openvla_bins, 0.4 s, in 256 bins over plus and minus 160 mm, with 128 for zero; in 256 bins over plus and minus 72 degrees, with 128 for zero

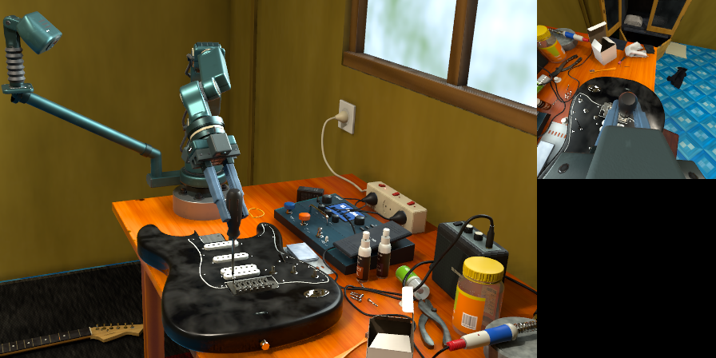R -59 58 1176, 32 90 -30, -86 15 -49, 23. Camera 1359, 3 -94 -34

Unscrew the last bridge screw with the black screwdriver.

128 128 128 127 150 136 0
